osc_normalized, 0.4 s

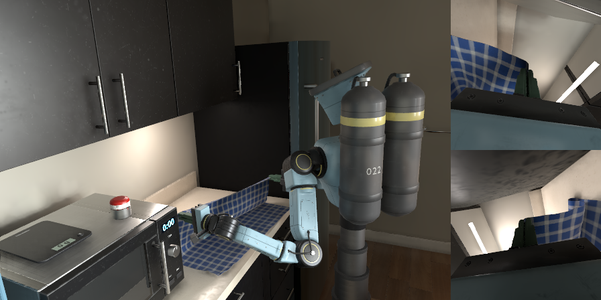R 428 169 1062, 84 54 -6, -5 -2 -100, 2. L 79 691 1108, 81 58 -2, 1 3 100, 2. Camera -1141 861 1678, 93 -27 -26, -30 -95 -7

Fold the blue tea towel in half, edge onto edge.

[0.040, 0.039, 0.074, 0.024, -0.045, -0.029, 1.00, 0.084, 0.062, 0.039, 0.027, -0.032, 0.055, 1.00]
